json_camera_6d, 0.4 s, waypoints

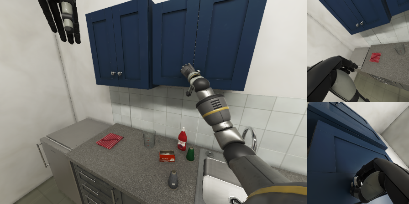R 206 -185 681, 36 -28 89, -72 -70 7, 13, tips 12 28 103, 17 56 105, 3 50 104, -10 49 102, -24 50 92. L -168 -141 230, 0 95 31, 48 27 -83, 81, tips 13 10 103, 18 -89 104, 3 -89 105, -11 -90 102, -24 -88 86. Camera 1538, 0 -95 -31
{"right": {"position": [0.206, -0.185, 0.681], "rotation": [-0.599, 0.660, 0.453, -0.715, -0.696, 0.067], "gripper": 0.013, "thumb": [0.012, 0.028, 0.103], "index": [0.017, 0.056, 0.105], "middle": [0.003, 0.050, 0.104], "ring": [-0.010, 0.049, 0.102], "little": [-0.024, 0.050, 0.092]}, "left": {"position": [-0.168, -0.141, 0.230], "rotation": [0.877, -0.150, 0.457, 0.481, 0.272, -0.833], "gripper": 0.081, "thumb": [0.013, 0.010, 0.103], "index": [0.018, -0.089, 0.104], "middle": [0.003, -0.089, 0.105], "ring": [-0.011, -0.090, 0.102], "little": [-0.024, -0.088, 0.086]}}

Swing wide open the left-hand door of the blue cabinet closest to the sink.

{"right": {"position": [0.180, -0.175, 0.649], "rotation": [-0.548, 0.629, 0.551, -0.660, -0.730, 0.178], "gripper": 0.000, "thumb": [0.014, 0.047, 0.096], "index": [0.016, 0.039, 0.100], "middle": [0.004, 0.047, 0.102], "ring": [-0.010, 0.049, 0.102], "little": [-0.024, 0.050, 0.092]}, "left": {"position": [-0.169, -0.141, 0.230], "rotation": [0.877, -0.151, 0.457, 0.481, 0.272, -0.833], "gripper": 0.081, "thumb": [0.013, 0.010, 0.103], "index": [0.018, -0.089, 0.104], "middle": [0.003, -0.089, 0.105], "ring": [-0.011, -0.090, 0.102], "little": [-0.024, -0.088, 0.086]}}
